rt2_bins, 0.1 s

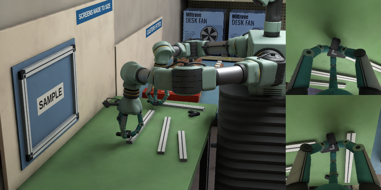R 502 -142 888, 11 2 -99, -71 -70 -9, 25, tips 0 -21 146, 18 10 146, -18 10 145. L 557 269 898, 11 1 -99, 75 -65 8, 25, tips 0 20 146, 18 -10 146, -18 -11 146. Base. Camera 241 1811 1581, 15 -93 -32, -99 -16 0

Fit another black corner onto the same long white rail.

0 129 130 125 127 132 125 236 128 128 128 128 128 128 128 128 128 128 134 123 128 133 120 236 128 128 128 128 128 128 128 128 128 128 128 128
